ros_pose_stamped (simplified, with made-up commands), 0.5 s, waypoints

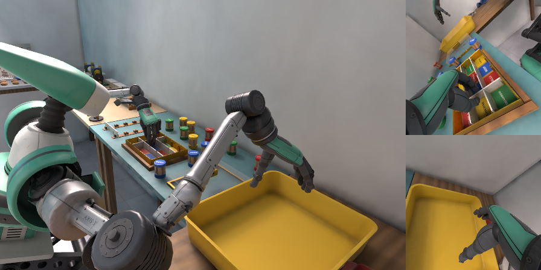R 550 -471 189, 0 0 -100, 87 -50 0, 96, tips 15 -12 123, 21 106 124, 4 106 125, -13 107 122, -28 104 102. L 519 213 38, 4 -8 -100, -7 99 -8, 9, tips 15 -35 124, 24 -59 125, 7 -59 125, -10 -41 63, -22 -40 56. Base. Camera 81 -819 541, 53 75 -39, 83 -56 4
right_pose: {position: {x: 0.5503, y: -0.4709, z: 0.1894}, orientation: {x: 0.865, y: 0.502, z: 0.001, w: 0.001}}
right_gripper: {position: 0.0960}
right_thumb: {thumb_x: 0.0150, thumb_y: -0.0120, thumb_z: 0.1231}
right_index: {index_x: 0.0211, index_y: 0.1057, index_z: 0.1242}
right_middle: {middle_x: 0.0040, middle_y: 0.1063, middle_z: 0.1253}
right_ring: {ring_x: -0.0125, ring_y: 0.1067, ring_z: 0.1216}
right_little: {little_x: -0.0281, little_y: 0.1044, little_z: 0.1022}
left_pose: {position: {x: 0.5194, y: 0.2129, z: 0.0376}, orientation: {x: -0.033, y: 0.998, z: -0.040, w: 0.018}}
left_gripper: {position: 0.0092}
left_thumb: {thumb_x: 0.0153, thumb_y: -0.0348, thumb_z: 0.1245}
left_index: {index_x: 0.0240, index_y: -0.0589, index_z: 0.1250}
left_middle: {middle_x: 0.0065, middle_y: -0.0591, middle_z: 0.1251}
left_ring: {ring_x: -0.0100, ring_y: -0.0407, ring_z: 0.0632}
left_little: {little_x: -0.0218, little_y: -0.0398, little_z: 0.0559}
base: {forward: 0.0000, left: 0.0000, turn_left: 0.000}

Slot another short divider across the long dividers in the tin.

right_pose: {position: {x: 0.5503, y: -0.4710, z: 0.1893}, orientation: {x: 0.865, y: 0.502, z: 0.001, w: 0.001}}
left_pose: {position: {x: 0.5105, y: 0.2351, z: 0.1050}, orientation: {x: -0.055, y: 0.998, z: -0.039, w: 0.016}}
left_gripper: {position: 0.0178}
left_thumb: {thumb_x: 0.0153, thumb_y: -0.0299, thumb_z: 0.1245}
left_index: {index_x: 0.0240, index_y: -0.0628, index_z: 0.1250}
left_middle: {middle_x: 0.0066, middle_y: -0.0631, middle_z: 0.1251}
left_ring: {ring_x: -0.0100, ring_y: -0.0407, ring_z: 0.0664}
left_little: {little_x: -0.0211, little_y: -0.0388, little_z: 0.0596}
